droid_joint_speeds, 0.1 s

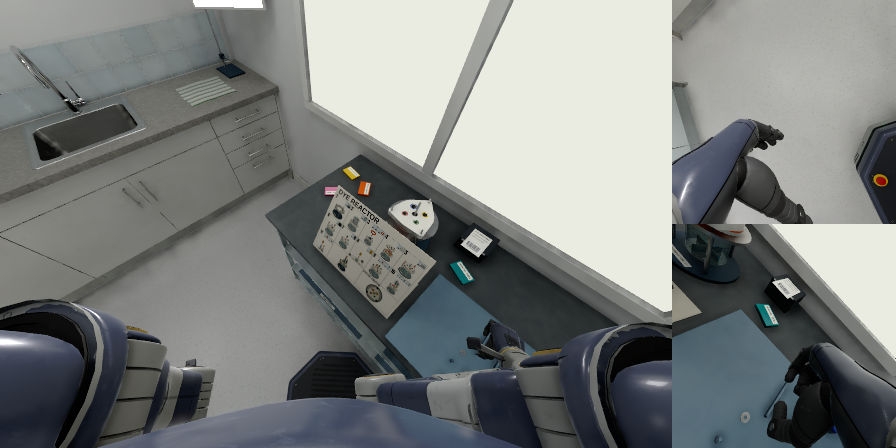R joints 88 -22 -6 100 32 -59 -64, 219 -420 935, 1 0 -100, 86 -51 0, 15, tips 17 26 107, 17 68 108, 6 44 74, -10 40 66, -21 39 60. L joints 96 17 -1 22 -6 -34 -33, 29 468 705, -38 -44 -81, -38 -72 57, 96, tips 15 12 123, 21 -106 124, 4 -106 125, -13 -107 122, -28 -104 102. Torso joints 831. Base. Camera 103 4 1681, 57 2 -82, 4 -100 0

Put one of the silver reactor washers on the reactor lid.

[0.01, -0.06, 0.19, 0.01, 0.14, -0.07, -0.22, 0.84, 0.000, 0.000, 0.000, 0.000, 0.000, 0.000, 0.000, 0.000, 0.000, 0.000, 0.000, 0.000, 0.000, 0.000, 0.000, 0.00, 0.00, 0.00, 0.00, 0.00, 0.00, 0.00, 0.00, 0.000, 0.000, 0.000, 0.000, 0.000, 0.000, 0.000, 0.000, 0.000, 0.000, 0.000, 0.000, 0.000, 0.000, 0.000, 0.000, 0.000, 0.000, 0.00]
